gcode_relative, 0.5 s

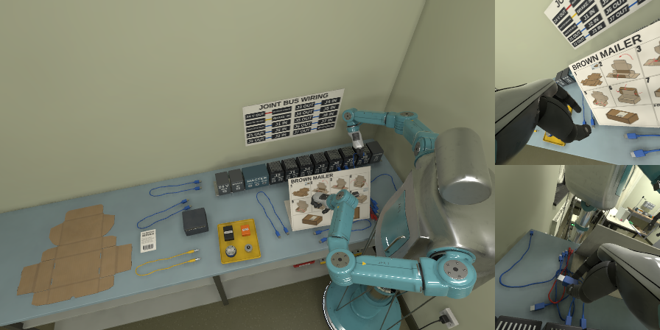R 193 -551 197, -32 -5 -95, -15 99 0, 3, tips 15 34 124, 16 59 126, 7 45 63. L 385 -109 273, 0 0 -100, -85 52 0, 17, tips 15 -25 124, 15 -69 125, 7 -43 74. Base. Camera 476 658 1492, 18 -60 -78, -97 -23 -5

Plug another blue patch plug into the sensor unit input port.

T1 G91 G1 X-68.7 Y-9.6 Z-25.0 A-1.1 B4.2 C32.0 S0.0
T2 G91 G1 X0.0 Y0.0 Z0.0 A0.0 B0.0 C0.0 S16.3
